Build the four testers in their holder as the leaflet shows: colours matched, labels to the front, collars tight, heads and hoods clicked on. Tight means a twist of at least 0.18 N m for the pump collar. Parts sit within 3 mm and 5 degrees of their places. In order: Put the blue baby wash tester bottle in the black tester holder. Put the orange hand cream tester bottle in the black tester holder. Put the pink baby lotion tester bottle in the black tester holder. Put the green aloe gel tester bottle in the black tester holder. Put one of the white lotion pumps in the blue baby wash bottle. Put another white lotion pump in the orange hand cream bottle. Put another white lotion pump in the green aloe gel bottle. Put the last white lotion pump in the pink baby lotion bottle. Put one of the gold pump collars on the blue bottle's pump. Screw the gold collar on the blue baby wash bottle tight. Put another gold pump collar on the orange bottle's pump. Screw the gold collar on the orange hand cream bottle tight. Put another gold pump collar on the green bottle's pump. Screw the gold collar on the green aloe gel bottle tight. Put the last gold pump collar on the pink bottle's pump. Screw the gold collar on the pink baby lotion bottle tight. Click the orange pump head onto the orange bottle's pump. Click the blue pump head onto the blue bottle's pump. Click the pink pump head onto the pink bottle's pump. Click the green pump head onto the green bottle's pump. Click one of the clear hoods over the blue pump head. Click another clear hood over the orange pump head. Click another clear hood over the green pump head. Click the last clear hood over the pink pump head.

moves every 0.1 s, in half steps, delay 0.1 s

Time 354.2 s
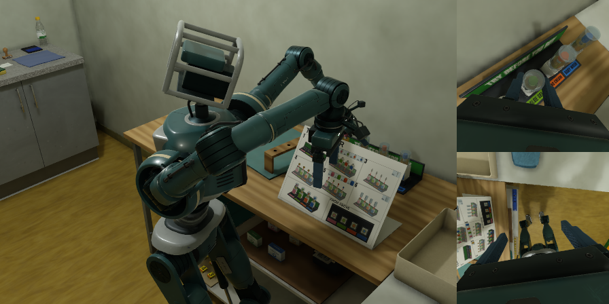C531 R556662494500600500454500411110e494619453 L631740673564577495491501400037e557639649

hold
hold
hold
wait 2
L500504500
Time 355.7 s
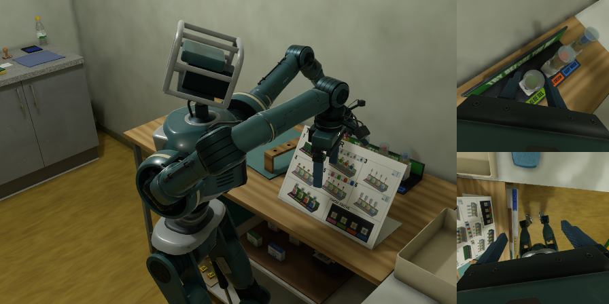C531 R556661494500600500454500411110e494619453 L631739674564577495491501400048e557639648

L496456502500498500504
L483452515500492500500
L462454529500484500500
L434472551500472500500e466462499
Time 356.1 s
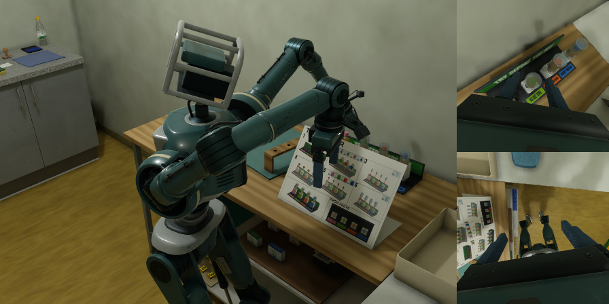C531 R556661494500600500454500411110e494619453 L628728675564577498495501400052e556631644

L408496571500462500500e457474515
L397514578500456500500
L393524580500452500500
L390530575500448502500e483500513
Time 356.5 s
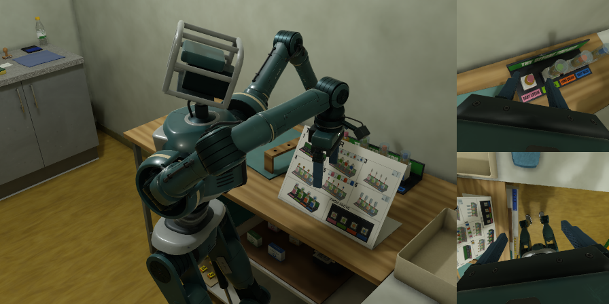C531 R556661494500600500454500411110e494619453 L609728691562576517524501403052e547625647

L388530571500444502500e512504495
L384528567500442500500
L381528561500440500500
L377528556500440500500
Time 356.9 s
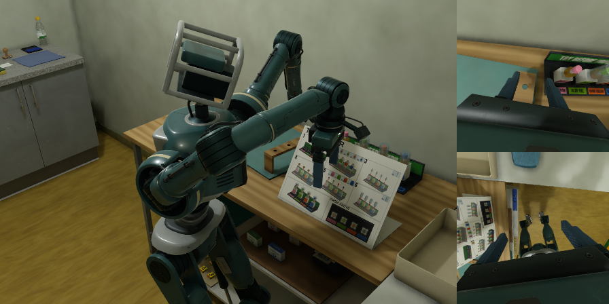C531 R556661494500600500454500411110e494619453 L584734706550577540562501421052e546626648

L374528550500440500500
L374526544500440500500
L373526538500440502500
L369524531500444502500
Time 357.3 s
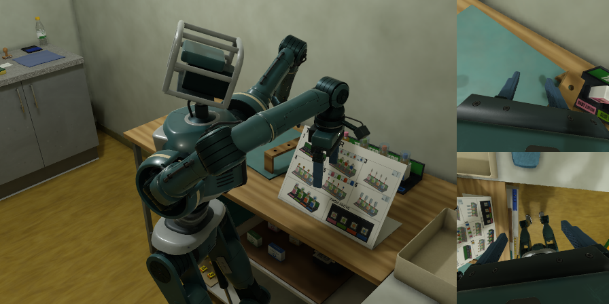C531 R556661494500600500454500411110e494619453 L556739717528576558590501457052e551631648

L367524527500446500500
L368526525500448500500e487536531
L372524524500454500500e481536535
L382522520500462500500e481536533
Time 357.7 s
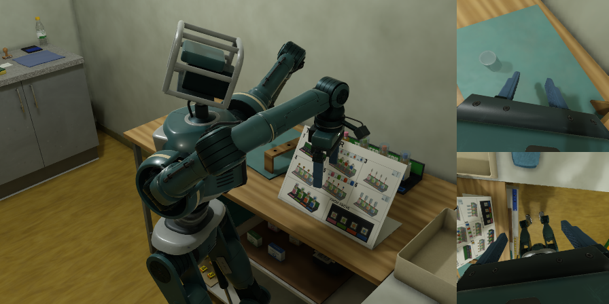C531 R556661494500600500454500411110e494619453 L527745724502577564600501495052e551639654

L400518518500468502500e484536527
L423516512500476502500e484528521
L445510508502486500500
L472504504500494500500
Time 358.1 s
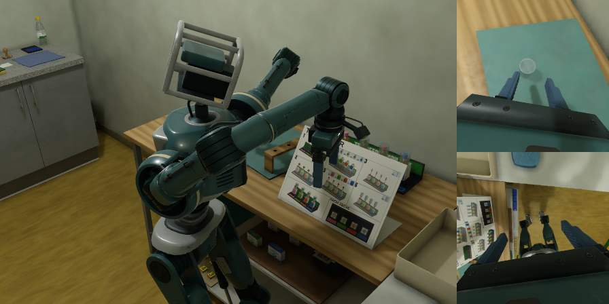C531 R556661494500600500454500411110e494619453 L507749727489576563599501517052e547646660

hold
hold
hold
L500500500
hold
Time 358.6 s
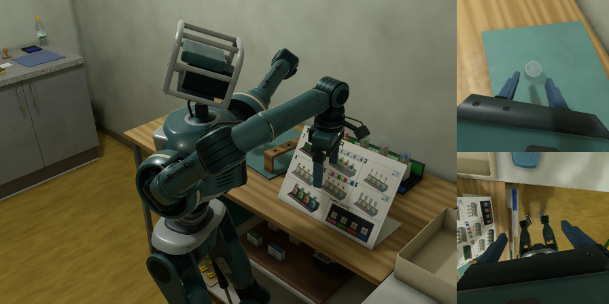C531 R556661494500600500454500411110e494619453 L505749728488576563598501518052e546647661

hold
L494524520
L491546537
L493546534
L496528524
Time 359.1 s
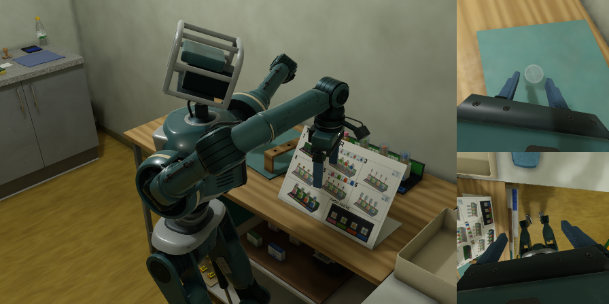C531 R556661494500600500454500411110e494619453 L504755733488577563598501518052e545653663

L497514514
L497510508
hold
hold
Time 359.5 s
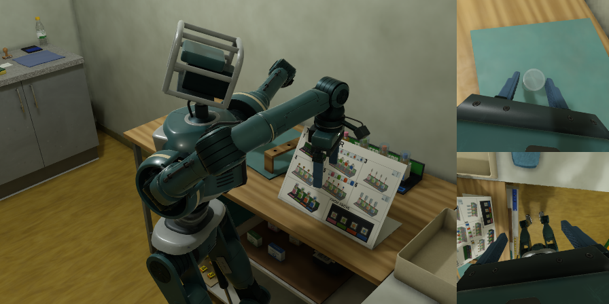C531 R556661494500600500454500411110e494619453 L504758736488577563598501518052e544658665

hold
L500498500500500502460
L500500500500500502460
L500500500500498500460
L500500500500498500461
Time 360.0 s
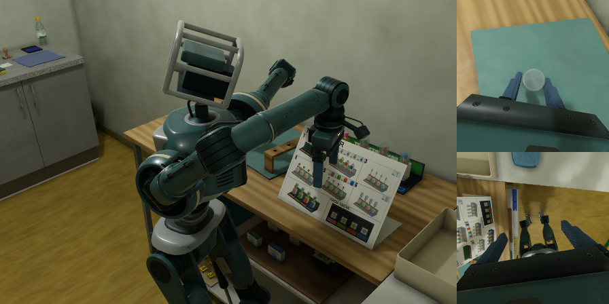C531 R556661494500600500454500411110e494619453 L504758736487576563598502518039e544659665

L500500500500500500500
hold
hold
hold
L500480500
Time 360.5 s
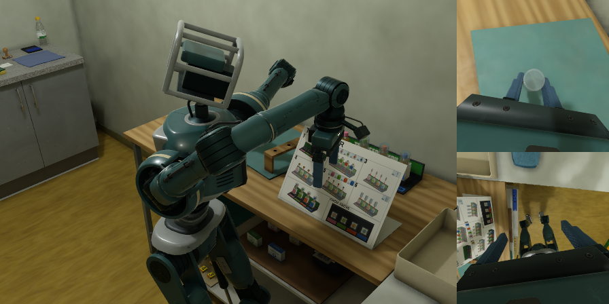C531 R556661494500600500454500411110e494619453 L504758736487576563598502519036e544659665

L504462500500502500500
L532454497500510500500
L565458491500522500500
L601458488500536500500
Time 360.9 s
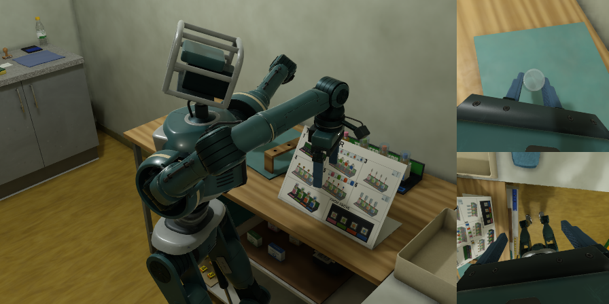C531 R556661494500600500454500411110e494619453 L506752735489576563599502515036e544652663

L626460484500548500500
L640464481500558500500e504448474
L644466478500564498500
L645466474500568498500
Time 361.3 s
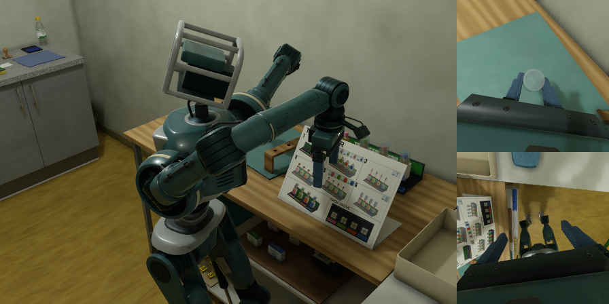C531 R556661494500600500454500411110e494619453 L532743731510576564598502482036e547640657

L643466468498570500500
L640466459498572500500
L636464451500572498500
L631464442500570498500
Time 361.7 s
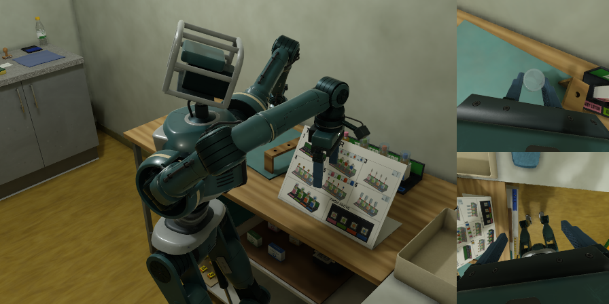C531 R556661494500600500454500411110e494619453 L563736724541577549576502435036e545632653

L628462434500570500500
L620462426500568500500
L615462419498564500500
L607468416498556500500
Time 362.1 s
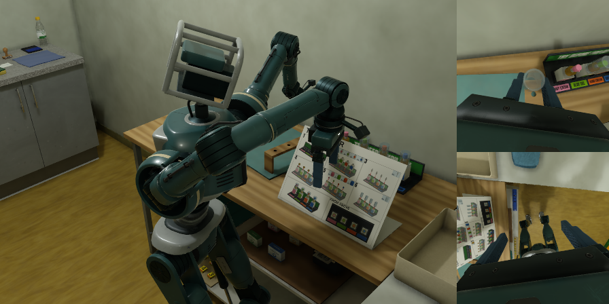C531 R556661494500600500454500411110e494619453 L591728709560577522533502405036e545628650

L599476422500548500500
L579492436500536500500
L556510454500526500500
L528528476
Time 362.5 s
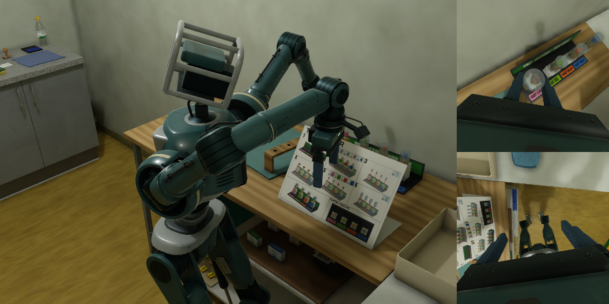C531 R556661494500600500454500411110e494619453 L612723692563578499497502400036e550627646

L510538495
L500542500
L500536502500500500500
L500520500
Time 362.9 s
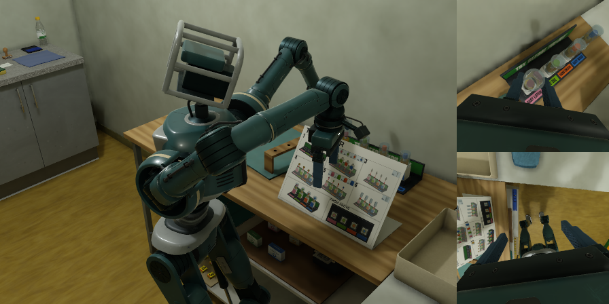C531 R556661494500600500454500411110e494619453 L615731689563577496491501400036e551633649

hold
hold
hold
hold
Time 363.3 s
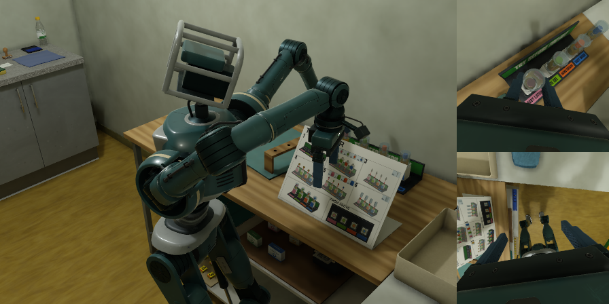C531 R556661494500600500454500411110e494619453 L615733689563577496491501400037e551635651

L500500502
L500502502500500498500
L500506500
L500510500
L500512500
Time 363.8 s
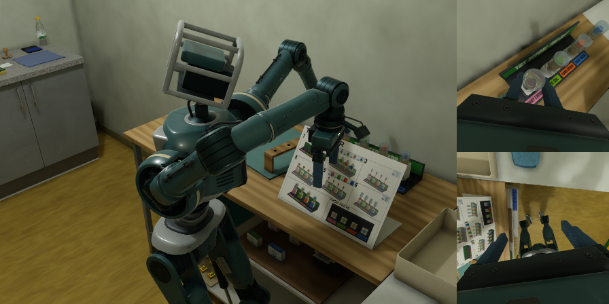C531 R556661494500600500454500411110e494619453 L615734689564577496491502400037e551635651

L500512500
hold
hold
hold
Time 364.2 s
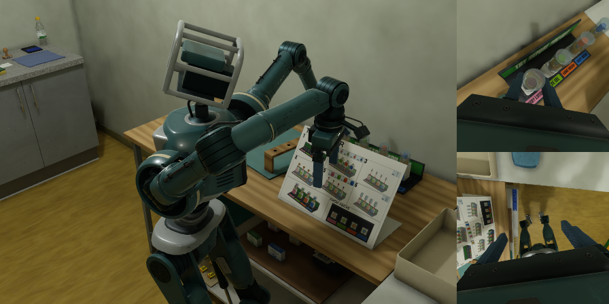C531 R556661494500600500454500411110e494619453 L615736689564577496491501400037e551637652

L500512500
L500522500
L500524500
L500518500
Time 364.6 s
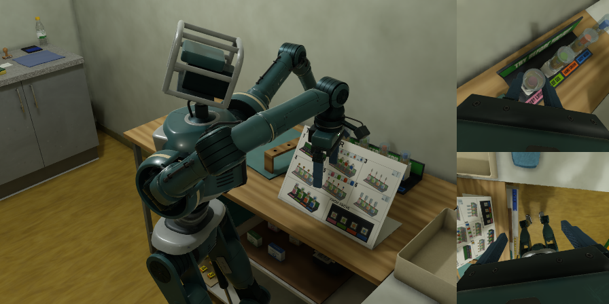C531 R556661494500600500454500411110e494619453 L615739689564577495491501400037e551638653

L500514500
L500512500
L500518500
L500520500
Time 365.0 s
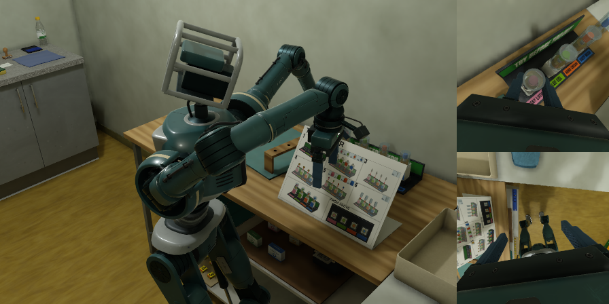C531 R556661494500600500454500411110e494619453 L615741689564576496491502400037e551640654

hold
hold
L498510502
L498502502
L498496500
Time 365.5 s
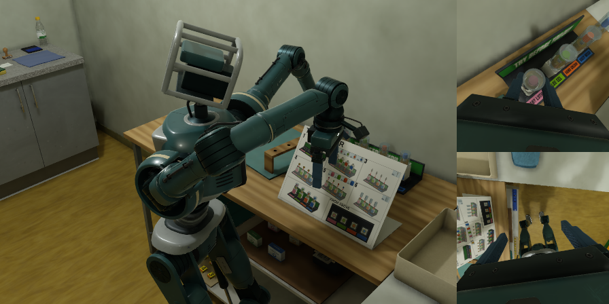C531 R556662494500600500454500411110e494619453 L615741689565576495491502400037e551641655

L498492500
L500490500
hold
hold
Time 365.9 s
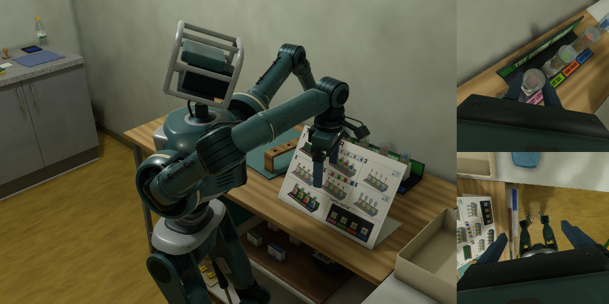C531 R556661494500600500454500411110e494619453 L615740689564577496491501400037e551639654

hold
hold
L500506500
L500510500500500500511
hold
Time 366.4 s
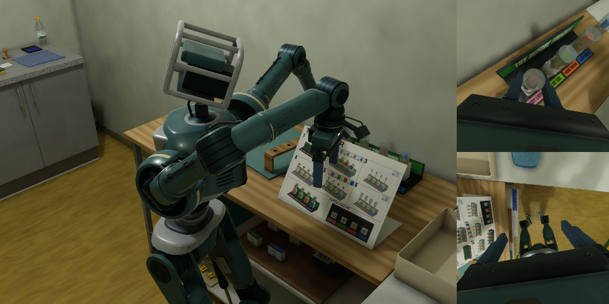C531 R556661494500600500454500411110e494619453 L615740689564577496491501400037e551639654

hold
hold
hold
hold
L500488500
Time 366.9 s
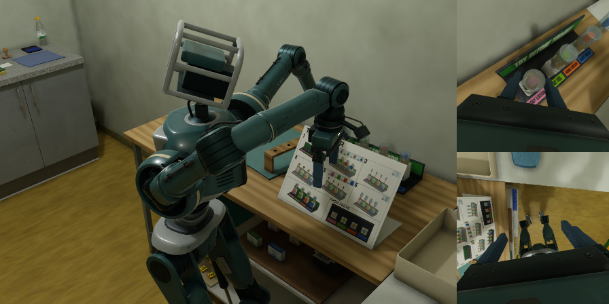C531 R556661494500600500454500411110e494619453 L615741689564577496491501400048e551640654

L500472500
L498460500e508472477
L498452498500500500522e508466473
L493436491e499452466
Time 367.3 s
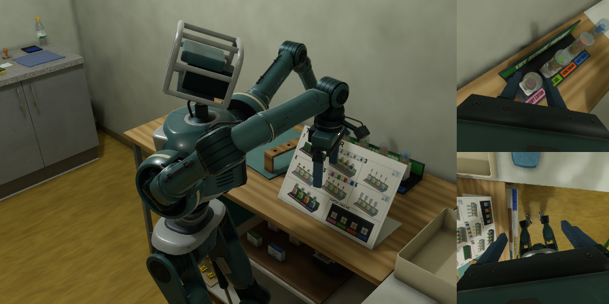C531 R556661494500600500454500411110e494619453 L615734689564577496491502400048e551636652

L483418483e489436457
L468408469e478422446
L457408456
L459426459
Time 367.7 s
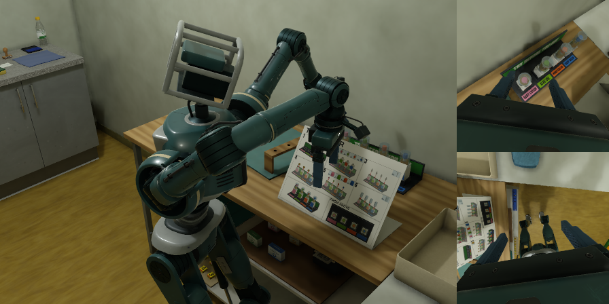C531 R556661494500600500454500411110e494619453 L610716684564577496492502400070e549623642

L470450469
L485478483
hold
hold
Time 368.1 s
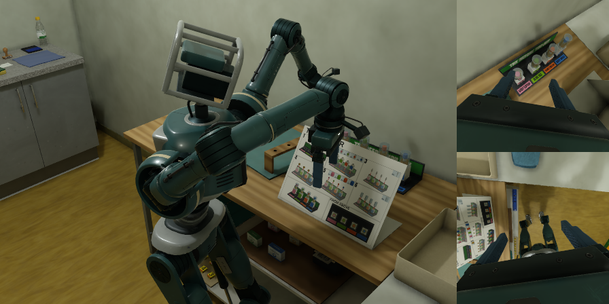C531 R556661494500600500454500411110e494619453 L605707679564577496492501400070e543612634

L500500500
hold
hold
hold
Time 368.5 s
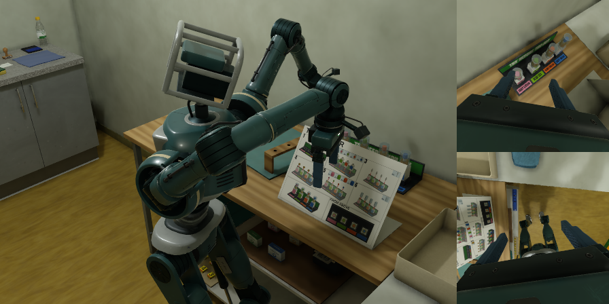C531 R556661494500600500454500411110e494619453 L604707679564577496492501400070e543612634

hold
hold
hold
hold
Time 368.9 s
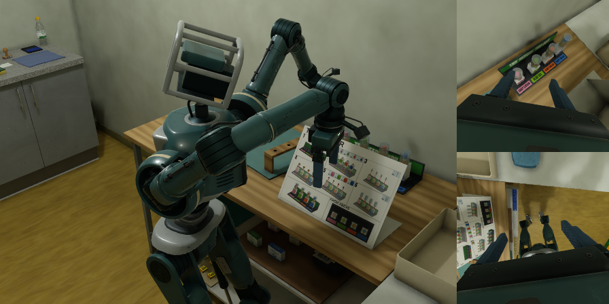C531 R556661494500600500454500411110e494619453 L605707679564577496492501400070e543612634

done
